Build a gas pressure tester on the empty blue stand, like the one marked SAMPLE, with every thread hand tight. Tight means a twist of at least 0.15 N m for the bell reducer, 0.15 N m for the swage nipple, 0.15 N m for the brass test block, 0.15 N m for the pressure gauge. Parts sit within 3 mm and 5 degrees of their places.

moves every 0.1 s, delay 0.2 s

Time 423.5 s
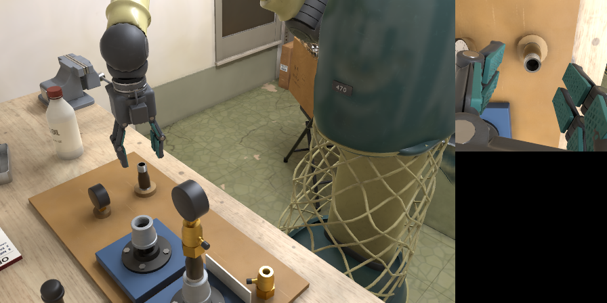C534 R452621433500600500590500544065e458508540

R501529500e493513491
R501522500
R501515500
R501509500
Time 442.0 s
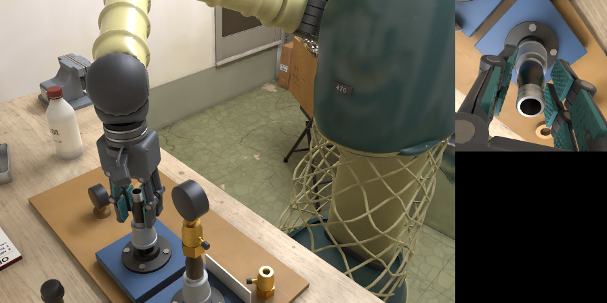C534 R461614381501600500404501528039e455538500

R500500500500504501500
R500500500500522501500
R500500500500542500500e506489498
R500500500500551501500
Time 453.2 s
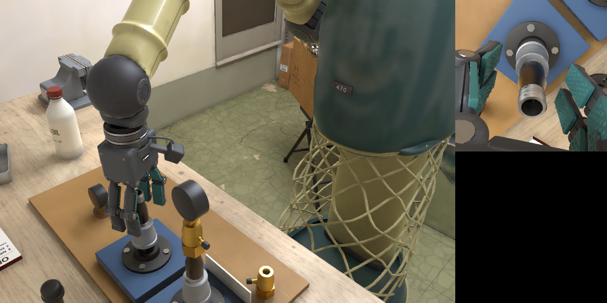C534 R461614381500600500462500408070e503500478

R501472500500496500500
R503458503500490500500
R508451507500484500500
R521463518500481500500
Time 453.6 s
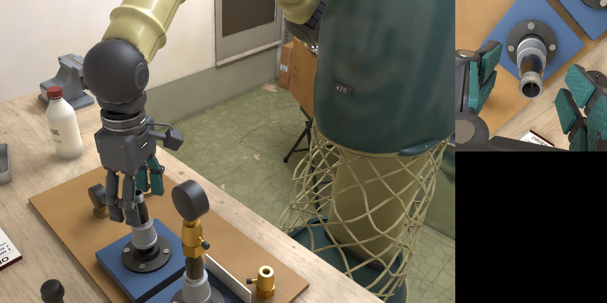C534 R461606381500600500466500406070e503498480

R535481529500481500500e507471533
R546497531501481500500e508475530
R551506525501481499500
R553515514501481499500
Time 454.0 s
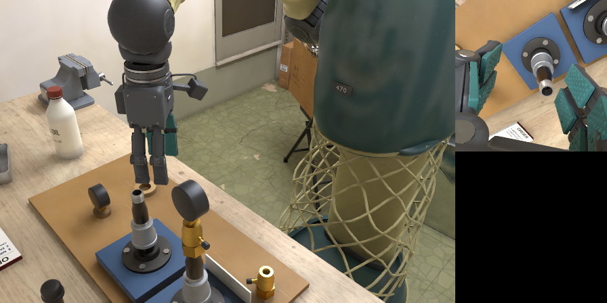C534 R473593390499600499494499400070e506487492

R553521503501481499500
R550525490500481499500
R545527478500481499500e503514476
R538528467501481499500e500522467
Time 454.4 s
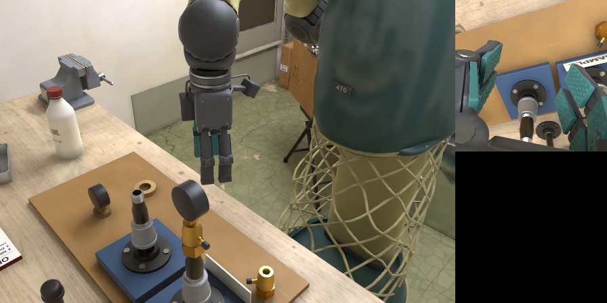C534 R495600394499600500522500403070e512481497

R531528460500481499500e499528462
R524526457499481500500e498531462
R518525458499483500500
R512522465499486499500
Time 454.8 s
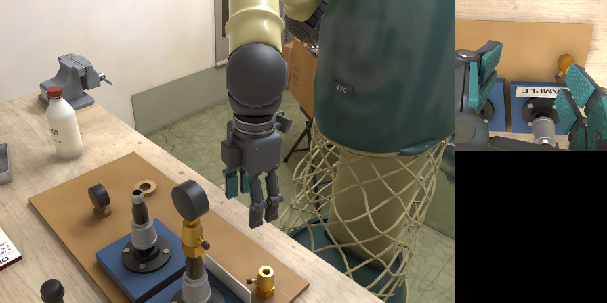C534 R510612379500600501549501413070e513490483

R507521473499490500500
R503515483499495500500
R501510492
R500505498
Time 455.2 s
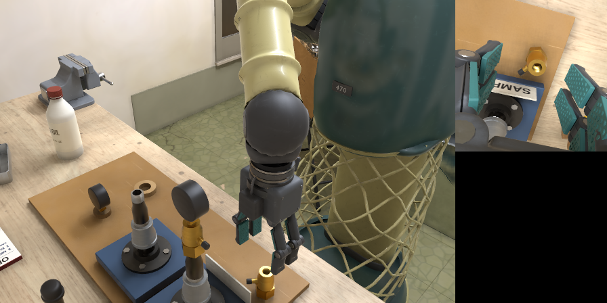C534 R515621365500600501565501424070e512503470

hold
hold
R500509499
R500518498
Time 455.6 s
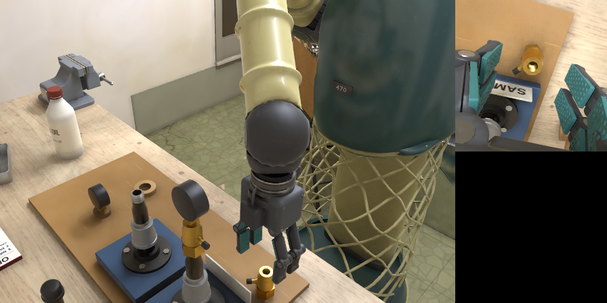C534 R515623364500600500565500424070e512505468

R501522498
R500520499
R500514500
R500508501e497505498
